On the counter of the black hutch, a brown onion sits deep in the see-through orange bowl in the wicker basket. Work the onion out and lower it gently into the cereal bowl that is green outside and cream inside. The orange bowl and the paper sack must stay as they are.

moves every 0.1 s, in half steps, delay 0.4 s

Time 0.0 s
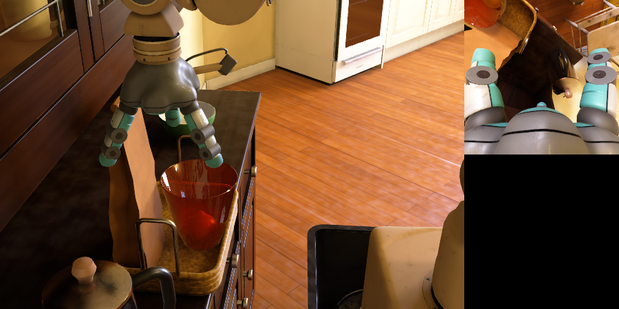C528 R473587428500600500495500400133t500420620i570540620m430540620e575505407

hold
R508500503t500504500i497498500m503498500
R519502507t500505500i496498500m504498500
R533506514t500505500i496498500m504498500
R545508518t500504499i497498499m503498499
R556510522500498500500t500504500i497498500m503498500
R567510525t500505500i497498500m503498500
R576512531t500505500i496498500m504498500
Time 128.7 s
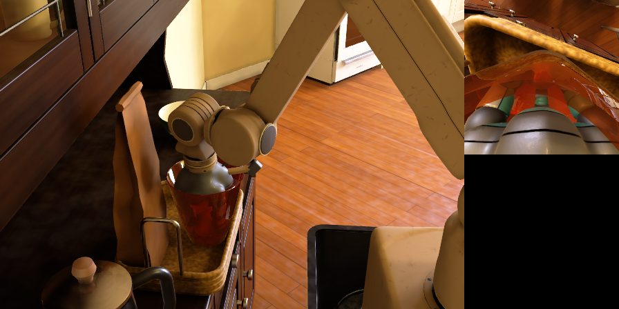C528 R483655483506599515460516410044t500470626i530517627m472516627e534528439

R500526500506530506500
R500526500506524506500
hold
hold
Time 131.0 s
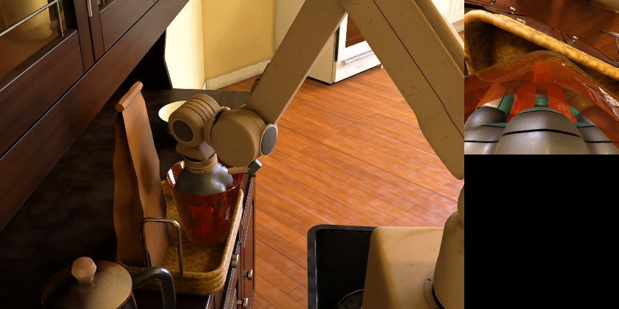C528 R483655482505599515469516406047t500469626i531518628m469518628e534528439

Rt500473500i520511499m481511499
R501528504503502499500t500514495i483490494m518490494
R501530504503504499500t500526488i473484487m529483487
Rt500526487i472484486m529483486
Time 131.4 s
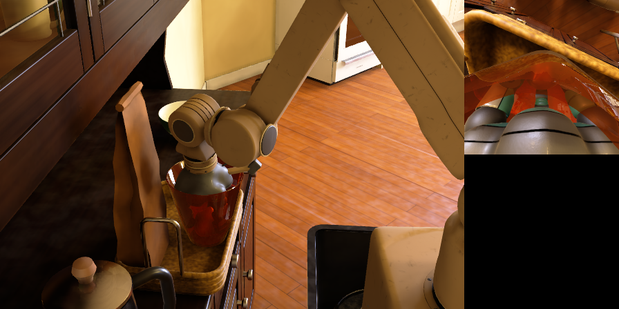C528 R483655482505599515469516406047t500469626i530517627m469518628e534528439

hold
hold
R501522503502500501500t500527486i469482484m529483485
R500516500t500530484i465480480m533481481
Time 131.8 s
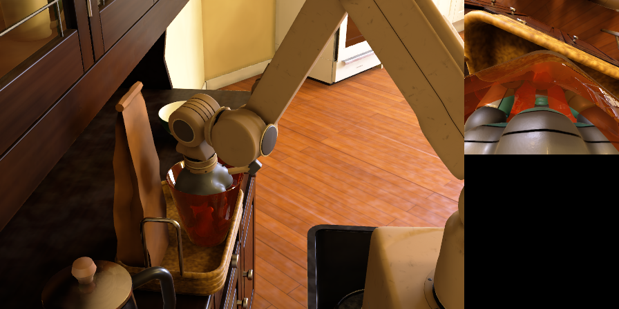C528 R483655482504599515468516407044t500470626i530517627m472516627e534528439

R500512500t500531483i464479479m534481480
R500506500m534481480
hold
R500504500m533481480
Rm533481480
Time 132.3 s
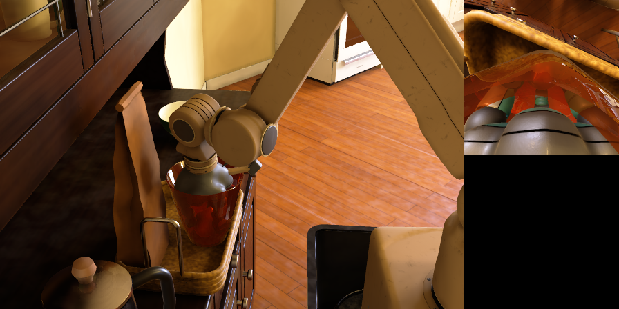C528 R483655482504599515468516407044t500470626i530517627m472516627e535528438

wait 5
R500502500
R500500500
hold
R502498501
hold
R500496500
R500496500
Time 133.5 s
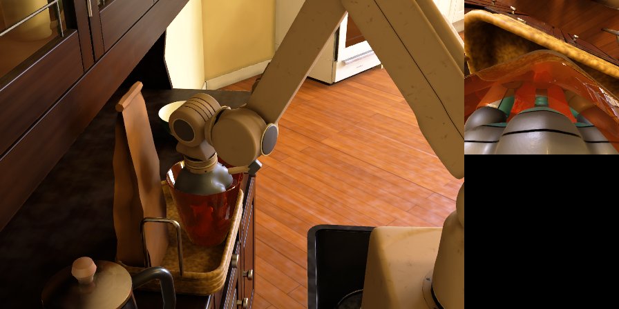C528 R483655482504599516468516407043t500470626i530518627m473516627e535527438

R500496500
R500496500
R500494500
hold
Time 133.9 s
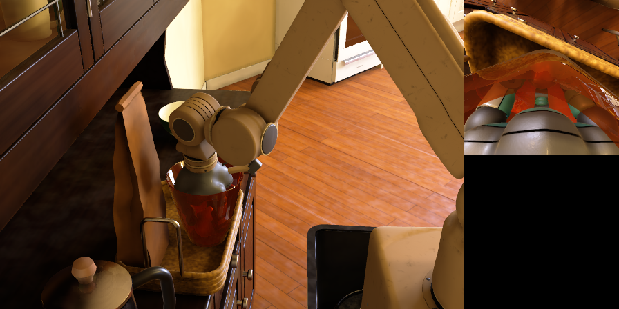C528 R483654482504599516468516407042t500470626i531518628m474515626e535527438

Rm531483481
hold
hold
R500496500
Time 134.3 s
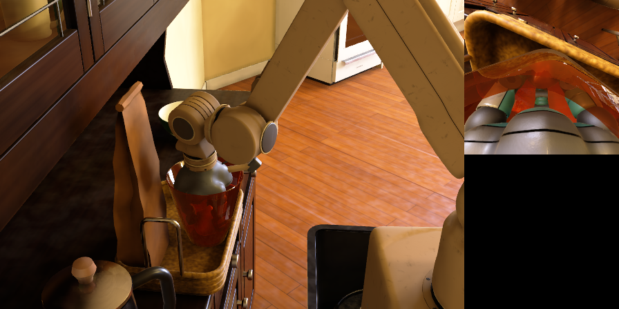C528 R483654482504599516468517407042t500471626i531518628m474515626e536527438

R500494500
R503494499
R503494499
R500492500t501529483i464478478m531483481
R500490500t501529483i464478478m531484481
R500490500t501529483i464478478m531484481
R503488499t501529483i464478478m531484481
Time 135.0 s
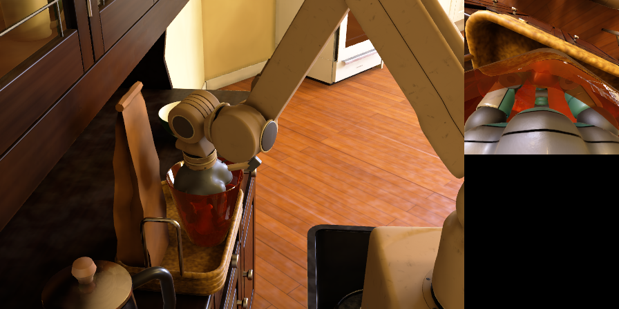C528 R483653482504599516468517407042t500471626i531518628m474515626e536526437

R501488498t501529483i464478478m531484481
R500488500t501529483i464477478m531484481
R500492500t501529483i464477478m531484481
Rt501529483i464477478m531484481
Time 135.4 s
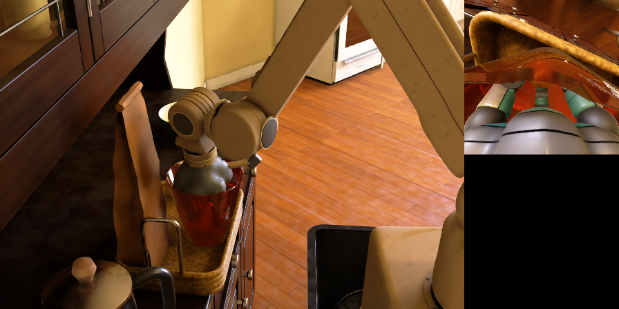C528 R483651482504599516468517407042t500471625i531518628m474515626e537525437

Rt501529483i464477478m531484481
Rt501529483i464477478m531484481
Rt501529483i464477478m531484481
R500492500t501529483i464477478m531484481
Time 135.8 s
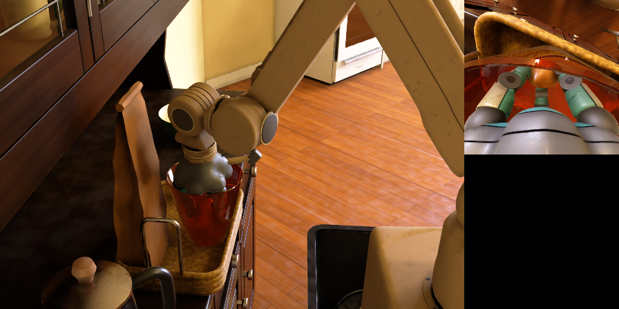C528 R483650482504599516468517407042t500471625i531518628m474515626e538524436

R500486500t502529483i464477478m531485481
R502482501t502529483i464477478m531485481
R503482499t502529483i464477478m531485481
R500480500t502529483i464477478m531485481
R500478500t502529483i464477478m531485481
R500474500t502529483i464477478m531485481
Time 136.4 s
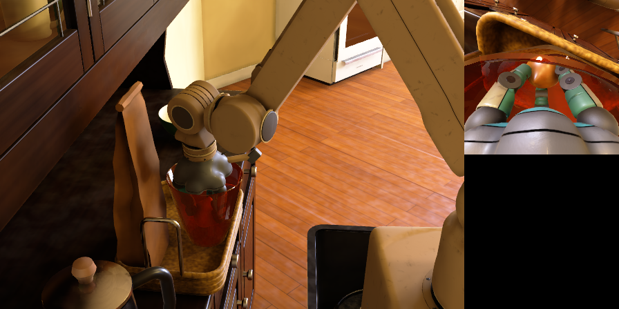C528 R483648482504599516468517407042t500471625i531518628m474515626e539523435

R501472498t502529483i464477478m531485481
R501470498t502529483i464477478m531485482
R501468498t502529483i464477478m531485482
R500466500t502529483i464477478m531485482
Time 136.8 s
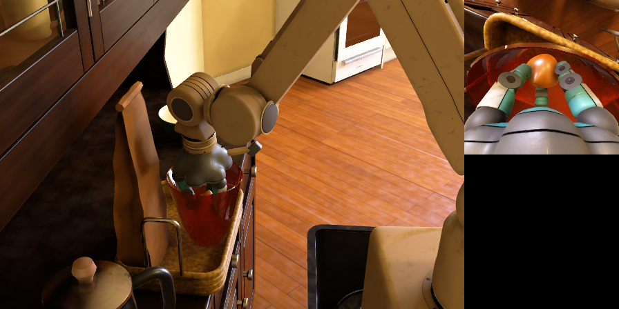C528 R483644482504599516468517407042t500471625i531518628m474515626e542521434

R502464501t502529483i464477478m531486482
R502462501t502529483i464477478m531486482
R502458501t502529483i464477478m531486482
R501456498t502529483i464477478m531486482
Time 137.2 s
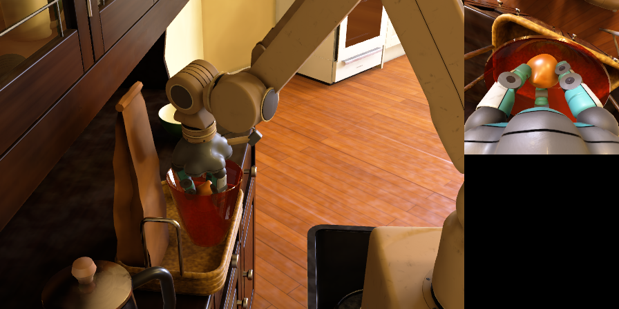C528 R483638482504599516468517407042t500471625i531518628m474515626e546518431

R501456498t502529483i464477478m531486482
R501456498t502529483i464477478m531486482
R500456500t502529484i464476478m531486483
R500458500t502529484i464476478m530486483
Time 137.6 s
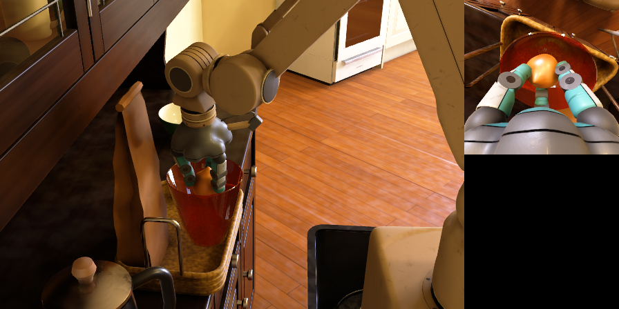C528 R483630482504599516468517407042t500471625i531518628m474515626e551515428

R500460500t502529484i464476478m530486483
R502462501t502529483i464476478m530487483
R502464501t502529483i464476478m530487483
R503468499t502529483i464476478m530487483
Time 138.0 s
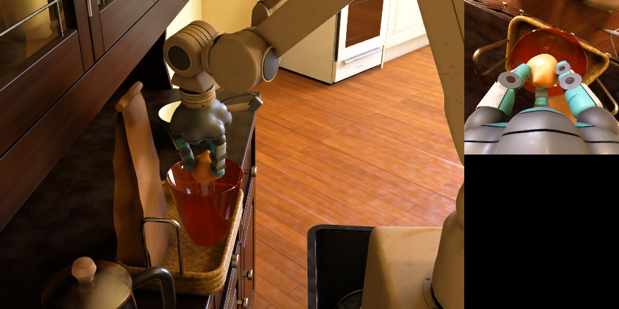C528 R483620482504599516468517407042t500471625i531518628m474515626e555512425

R501472498t502529483i464476478m530487483
R500476500t502529483i464476478m530487483
R500480500t502529484i464476478m530487484
R500486500t502529484i464476478m530487484
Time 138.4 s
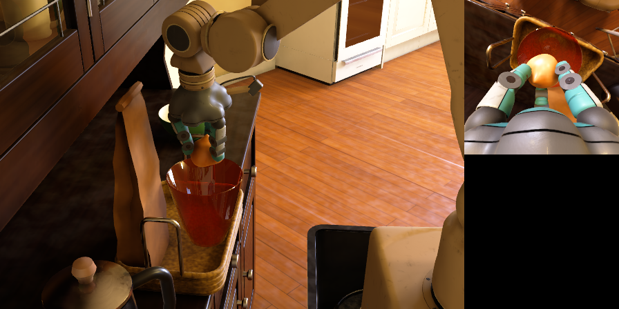C528 R483613482504599516468517407042t500471625i531518628m474515626e559510422

Rt502529484i464476478m530487484
Rt502529484i464476478m530487484
Rt502529484i464476478m530487484
Rt502529484i464476478m530488484
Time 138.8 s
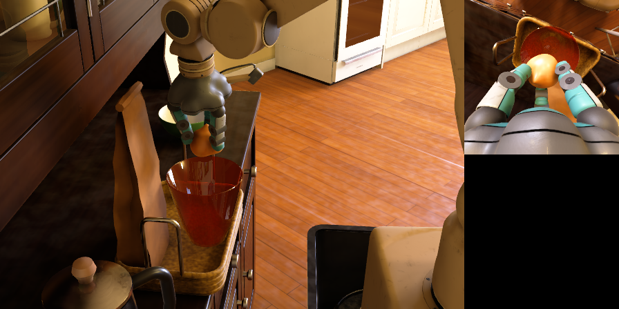C528 R483609482504599516468517407042t500471625i531518628m474515626e561510421

R499496508502498501500t502529484i464476478m530488484
R499494516502496501500t502529484i464476478m530488484
R498492525504494501500t503529484i464476478m530488484
R498490531505492504500t503529484i464476478m529488484
R498488537507492505500t503529484i464476478m529488485
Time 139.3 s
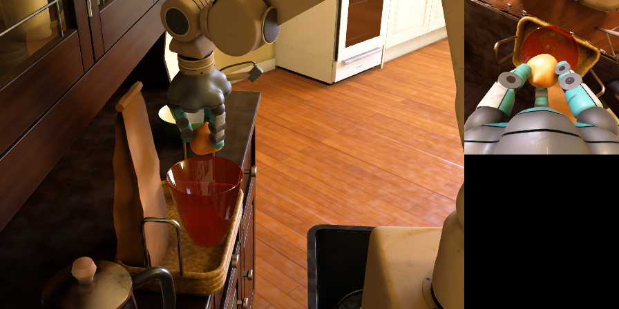C528 R483609483504599517469517407042t500471625i531518628m474515626e561510421

R497488546508490503500t503529484i464476478m529488485
R494490553509488503500t503529484i465476478m529488485
R492492559511486504500t503529484i465476478m529488485
R494492566513486505500t503529484i464476478m529489485
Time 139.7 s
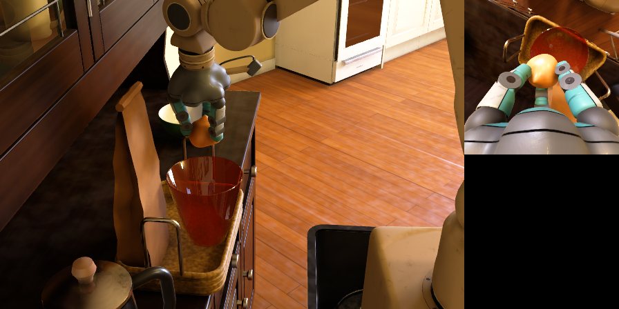C528 R482607490501598520474520406042t500471625i531518628m474515626e561510423

R494492572513484505500t503529484i465476478m529489485
R492494578514484503500t503529484i465476478m529489485
R491496580516484503500t503529484i465476478m529489485
R491498580516482503500t503529484i465476478m529489485
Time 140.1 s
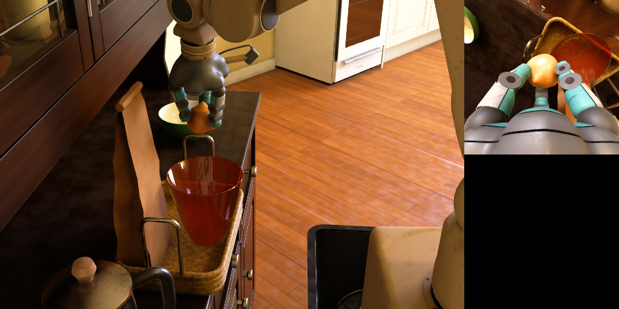C528 R481605501496596527481526405042t500471625i531518628m474515626e559511426

R493498580516482503500t503529484i465476478m529489485
R493498580518484504500t503529484i465476478m529489485
R491498580518484504500t503529484i465475478m529489485
R491500580518484502500t503529484i465475478m529489485
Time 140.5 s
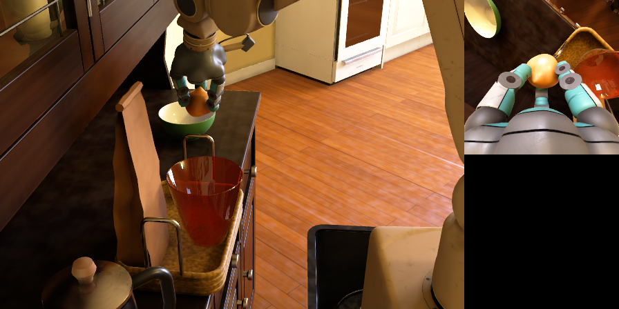C528 R479605520490593536494536407042t500471625i531518628m474515626e557513432

R491502580516484501500t503529484i465475478m529489485
R491504580516484501500t503529484i465475478m529489485
R491506580519484500500t503529484i465475478m529490485
R492508578519484500500t503529484i465475478m529490485
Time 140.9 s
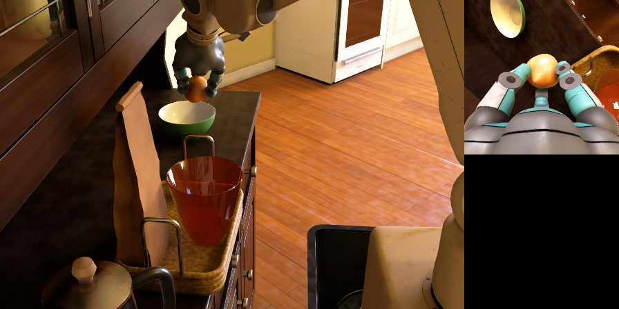C528 R477605534484588545502545411042t500471625i531518628m474515626e554517438

R492510578519486500500t503529484i465475478m529490485
R494512572517488500500t503529484i465475478m529490485
R494514566517488500500t503529484i465475478m529490485
R495514557515488501500t503529484i465475478m529490485
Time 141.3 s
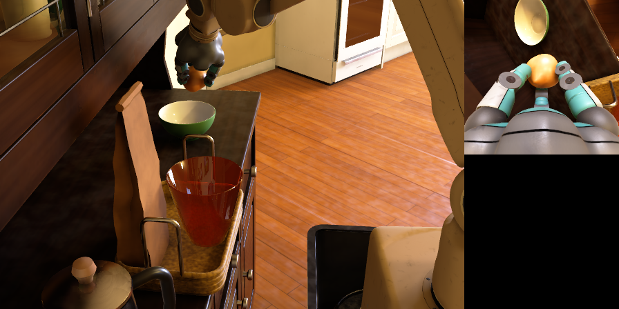C528 R475607551478582553512556418042t500471625i531518628m474515626e551522446

R494514553513490500500t503529484i465475478m529490485
R494512547t503529484i465475478m529490485
R495512539t503529484i465475478m529490485
R496508530t503529484i465475478m529490486
